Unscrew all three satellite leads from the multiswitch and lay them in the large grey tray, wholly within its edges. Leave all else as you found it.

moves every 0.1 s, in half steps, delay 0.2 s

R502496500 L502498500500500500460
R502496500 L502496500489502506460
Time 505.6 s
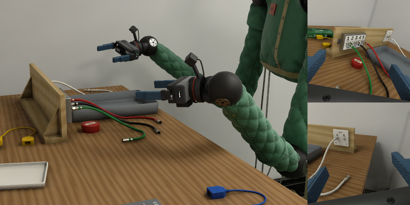C515 R450579750420507440441474576110e598644796 L493575577409511540540497592110e612646626

L502494500468504513460
L500492502443506524460
L497488505420506533460
L493488505405508538500
L489488508395508540500e535494440
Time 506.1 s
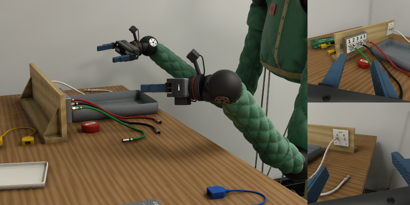C515 R450579750420507440441474576110e598644796 L492574577409511539541538583025e617646620

L488488512391510538500e534492436
L484486515389510539500
L482488515390510534500
L481492517388508533500
L479492520386510531500
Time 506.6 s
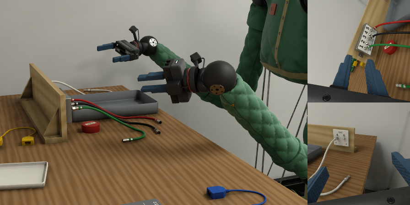C515 R450579750420507440441474576110e598644796 L488572580407516534520598508024e627643601

L477492522385512527500e523464407
L475492522386512523500e512456403
L472494525386514519500e507448397
L470496525383516517500
L468498528385516513500
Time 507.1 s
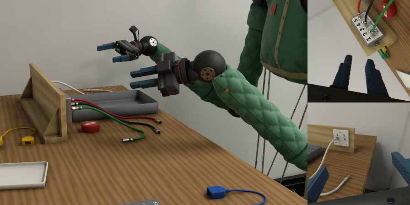C515 R450579750420507440441474576110e598644796 L481571586406524522495556417024e633633576

L468500530386516509500
L465500532385518505500
L463502532382522499500e444412408
L463502534384522495500
L461504535385524491500
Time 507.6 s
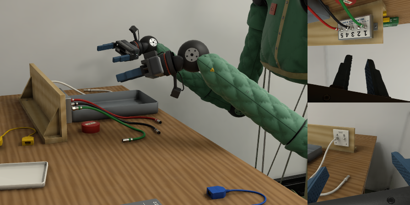C515 R450579750420507441441474576110e598644796 L471572593406533507478456413024e626613550

L461506537388526486500
L459506537387528480500
L460506539393528475500e397426478
L458506539396530473500e394434495
L456508542397532466500
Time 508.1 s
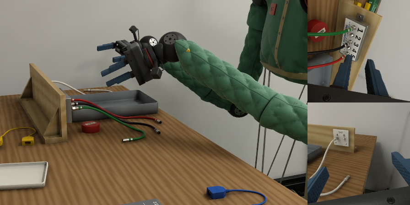C515 R450579749420507441441474576110e598644796 L460574602411544488456410499024e604590536

L456510542396534460500
L455510544399536456500
L455510546403536451500
L455510544408536448500
L460508541419534451500
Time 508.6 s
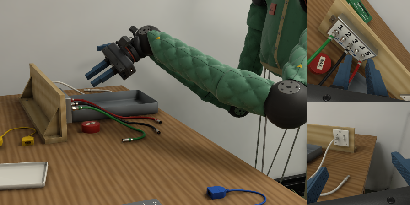C515 R450579750420507441441474576110e598644796 L448578613422554467446469578024e574571540

L467504532438528457500
L481502521461518470500
L493498509
L500498502495502497500
hold
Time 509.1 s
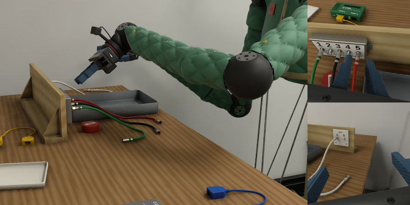C515 R449579750420507440441474576110e598644796 L440580620432558455463526589024e557558547

hold
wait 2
L504496501
hold
L504494499
hold
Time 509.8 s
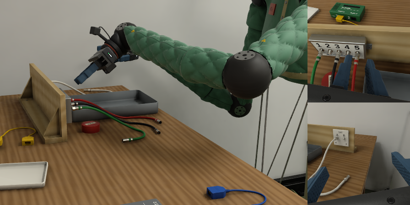C515 R450579750420507440441474576110e598644796 L440580620432558455463526589024e557558548

L502496500
L502498500500500498500
L500504500489500496500
L498512500476500490500
L494520501463500484500
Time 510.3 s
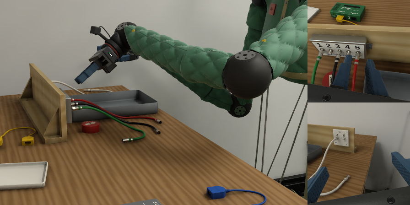C515 R450579750420507440441474576110e598644797 L441580620433558454463527589024e556558548

L492526501452500480500
L490528500445500477500
L489530498443500477500
L488528488443500477500
L486526476450500480500
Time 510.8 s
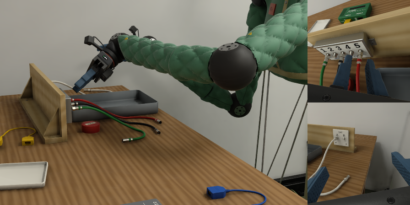C515 R449579750420507440441474576110e598644796 L438587620441546434471565570024e545552557

L483520470465500485500
L485514470481500493500
L488508476
L491504481498500498500
L496500488
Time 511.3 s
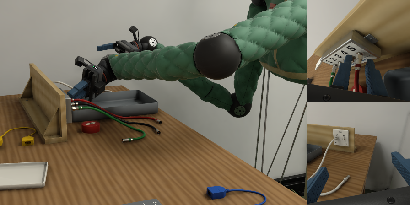C515 R450579750420507440441474576110e598644796 L434593614446529421481588545024e541549561

hold
hold
hold
L502498500511500504476
L502498500526500512500
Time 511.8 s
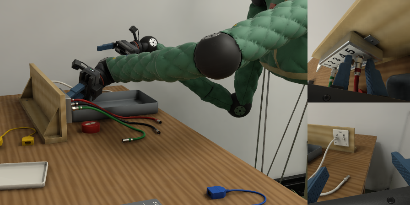C515 R450579750420507440441474576110e598644797 L432593612446529421482588544024e541549561

L502500500555500523500
L502502502581500533500
L502504502598500541500
L500502502607498545500
L501502504609498547500
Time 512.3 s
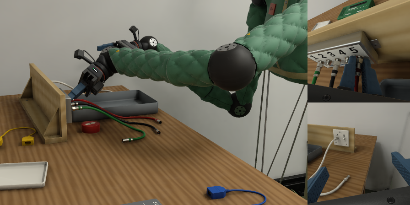C515 R450579750420507440441474576110e598644796 L432594613437554444467546582011e553558551

L501500504609498545500
L503500506606498543500
L503498506600496540500
L505498505580498531500
L507498505556498521500
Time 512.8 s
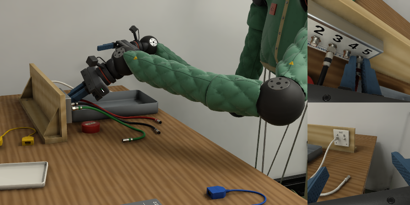C515 R450579749420507440441474576110e598644796 L432594614413550500469445578010e581577540

L507498505528498510500
hold
hold
hold
hold
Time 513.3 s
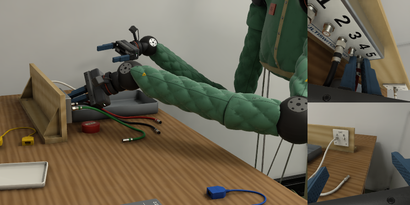C515 R449579750420507440441474576110e598644797 L432594614409539512475424560010e588585540

hold
L507498503495500497510
L504500501487500494508
L504500501469500487500
L502500500448498478500
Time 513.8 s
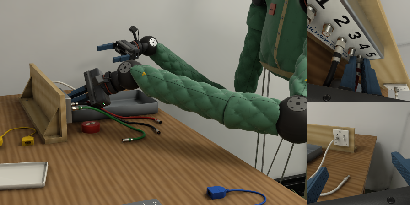C515 R450579750420507440441474576110e598644796 L432594614409541510474427563012e587583540

L500498498420498471500
L500500498400500460500
L502498498389500453500
L501490496387500454500
L503486493387500454500
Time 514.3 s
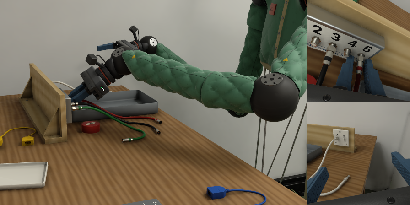C515 R449579750420507441441474576110e598644796 L432596613425559472462496593018e566567544

L505490495389498451500
L503488495397496456500
L504482497411496462500
L502478500432496471500
hold
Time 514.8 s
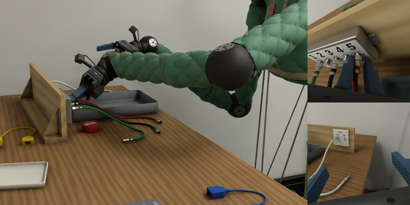C515 R449579749420507440441474576110e598644796 L433596611443542429473571565015e546554556

hold
hold
hold
hold
L504498497
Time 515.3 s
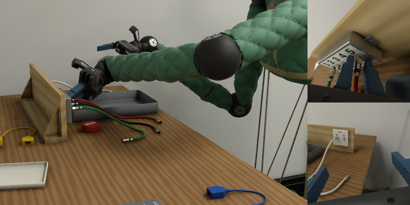C515 R449579750420507441441474576110e598644797 L432593612446530421481587546018e541550561

L504498497
L504500497
hold
hold
hold
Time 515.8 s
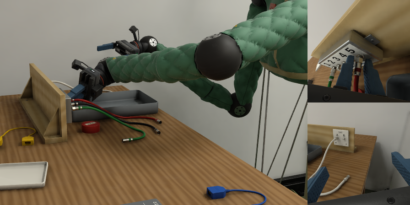C515 R450579750420507440441474576110e598644797 L432594612447529421481587545018e541550561

L502496500509500505482
L502496502524500510500
L502498500552500522500
L502502500581500533500
L502502500598500541500
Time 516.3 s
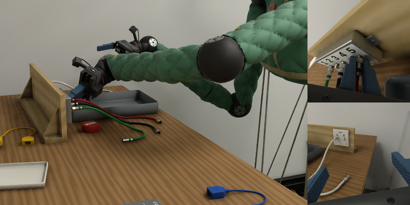C515 R450579750420507440441474576110e598644796 L432594612444540427475575561011e545553557

L502500502607500545500
L500500502609498545500
L501498504609496545500
L503496504607496545500
L505496503602496542500
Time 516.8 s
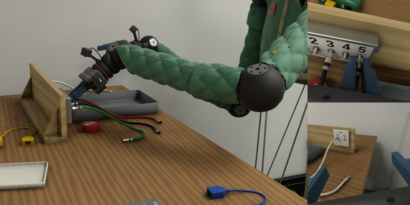C515 R450579750420507440441474576110e598644797 L432594613422560480463483592011e570569543

L506494501578496532500
L509496503556498521500
L509496503528498510500
L508496501511498502500
hold
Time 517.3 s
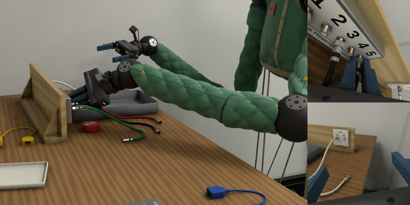C515 R449579750420507441441474576110e598644797 L432594614409539512475425561010e588585540

hold
L508498499496498499510
L506498499489498496508
L504498497469498487500
L498498498446500479500
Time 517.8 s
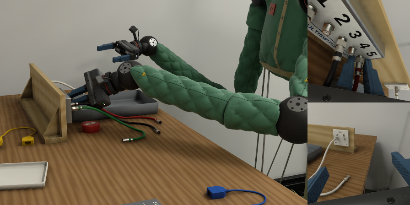C515 R450579750420507440441474576110e598644796 L432594614409541510474427563020e588584540

L498500498420500469500
L502500498400498460500
L504496497391498455500
L501490496387500454500
L499480496389502455500
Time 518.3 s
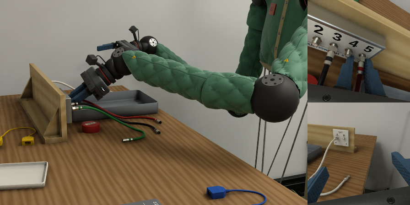C515 R449579750420507441441474576110e598644796 L433596613425560470462497592019e567567544

L499472496389502455500
L498466500396500458500
L502476500413498466500
L500472500433496477500
hold
